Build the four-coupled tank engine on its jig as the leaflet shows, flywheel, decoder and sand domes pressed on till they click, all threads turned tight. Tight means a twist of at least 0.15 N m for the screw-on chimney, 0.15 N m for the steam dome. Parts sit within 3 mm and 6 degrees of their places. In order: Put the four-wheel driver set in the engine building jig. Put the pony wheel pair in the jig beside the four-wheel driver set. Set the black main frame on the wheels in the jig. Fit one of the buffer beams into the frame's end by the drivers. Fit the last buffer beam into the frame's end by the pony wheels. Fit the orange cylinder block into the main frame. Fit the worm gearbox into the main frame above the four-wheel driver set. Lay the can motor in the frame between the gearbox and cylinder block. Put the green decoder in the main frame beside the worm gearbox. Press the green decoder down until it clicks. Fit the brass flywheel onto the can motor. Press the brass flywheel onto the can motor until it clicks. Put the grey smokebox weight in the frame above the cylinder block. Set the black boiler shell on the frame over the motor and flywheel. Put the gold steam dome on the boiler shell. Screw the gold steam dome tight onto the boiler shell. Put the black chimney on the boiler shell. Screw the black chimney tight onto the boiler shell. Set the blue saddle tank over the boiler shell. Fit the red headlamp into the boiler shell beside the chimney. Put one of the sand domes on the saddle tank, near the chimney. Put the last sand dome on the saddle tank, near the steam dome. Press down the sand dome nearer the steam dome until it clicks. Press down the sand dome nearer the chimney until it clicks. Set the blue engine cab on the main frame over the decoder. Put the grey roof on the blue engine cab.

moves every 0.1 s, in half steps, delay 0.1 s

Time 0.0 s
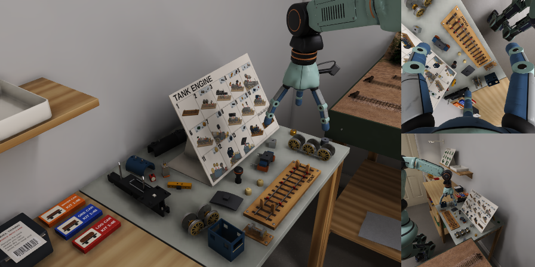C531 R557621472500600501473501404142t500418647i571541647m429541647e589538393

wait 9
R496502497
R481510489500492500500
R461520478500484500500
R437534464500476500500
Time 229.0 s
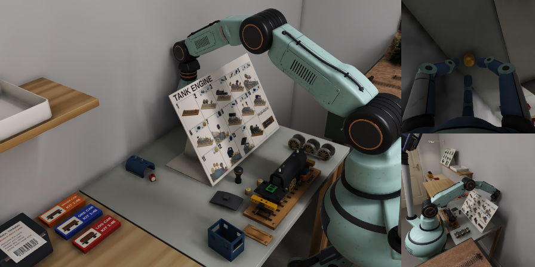C531 R485674570500600500486500401034t500475646i522512646m478513646e538578510

R502532500t500505498i494497498m506497498
R500518500t500497502i503502502m497502502
hold
Ri504502502
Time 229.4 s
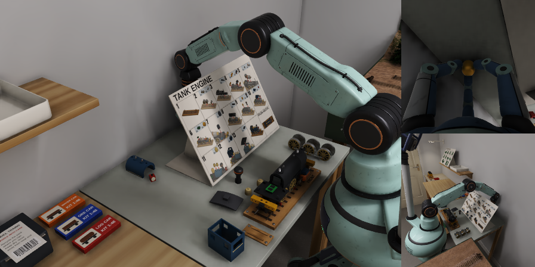C531 R485679570500600500486500401030t500477646i519511646m480512646e538580510

hold
Rt500505500i496497500m503498500
Rt500506500
Rt500506500i495497500m504498500
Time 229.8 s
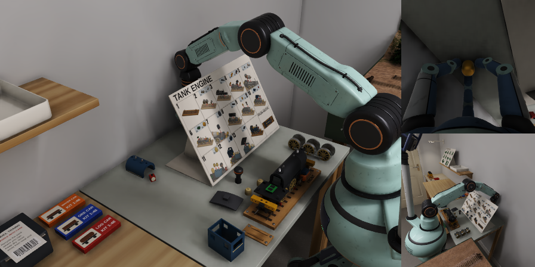C531 R485679570500600500486500401027t500479647i518510647m481511646e538580510

Rt500506500i495498500m504498500
Rt500501500i498499500
Rt500502499i498499499m501499500
Rt500506497i493495496m506496497
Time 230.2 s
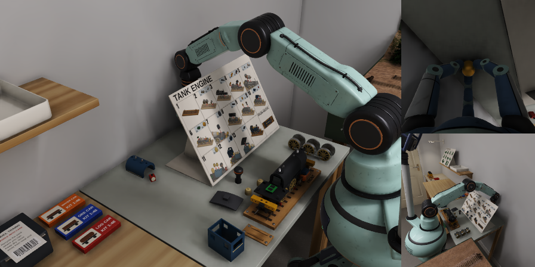C531 R485679570500600500486500401022t500482647i516510647m482510647e538580510

Rt500510495i488493493m511494494
Rt500512494i486491492m514492492
Rm513493493
Rt500511495
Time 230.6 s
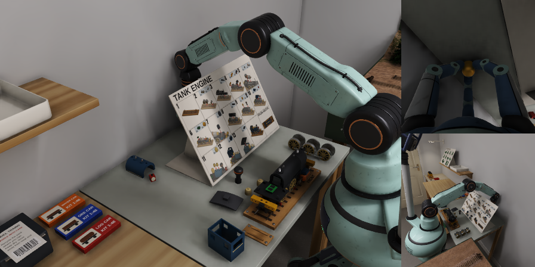C531 R485679570500600500486500401019t500483646i515509646m484510646e538580510

R500500500
Rm512492494
R500496500
R500476498
R502452498500498500500
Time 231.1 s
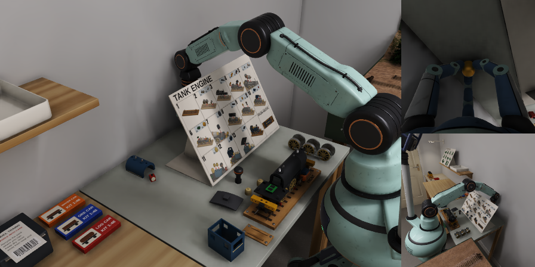C531 R485677570500600500486500401019t500483646i515509646m484510646e538579510

R505422495500494500500
R507398493500492500500
R507384491500492500500
R508380489498490500500
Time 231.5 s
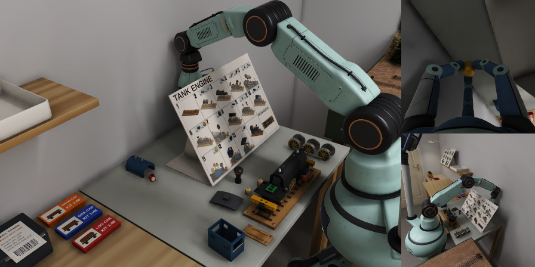C531 R487653568500600501492501400019t500483646i515509646m484510646e542568506

R511380483498490500500
R517384480500490500500
R524384475500490500500
R531388470498490500500
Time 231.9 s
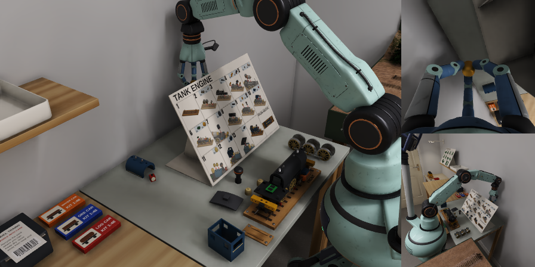C531 R490631564499600501499501400019t500483646i515509646m484510646e548556499

R540396464498492500500
R549404455498490500500
R561422446498490498500
R568446439500490498500
